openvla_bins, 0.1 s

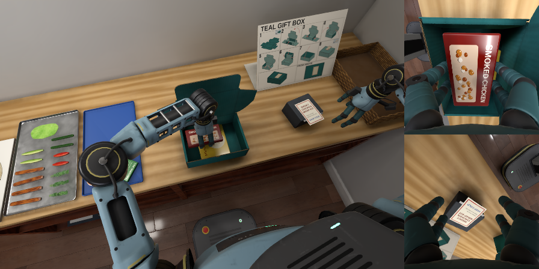R 547 -88 756, -11 37 92, -46 81 -37, 90, tips 18 -53 131, 19 52 131, -19 53 131, -19 -53 131. L 5 3 771, 1 43 90, -23 -88 42, 69, tips 19 42 131, 19 -43 131, -19 -43 131, -19 42 132. Base. Camera 1681, -2 -42 -91

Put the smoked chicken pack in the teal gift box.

128 128 128 128 128 128 205 128 128 128 128 128 128 128 128 128 128 128 128 134 126 129 128 128 128 123 128 128 128 128 128 128 128 128 128 128 128 128 128 128 128
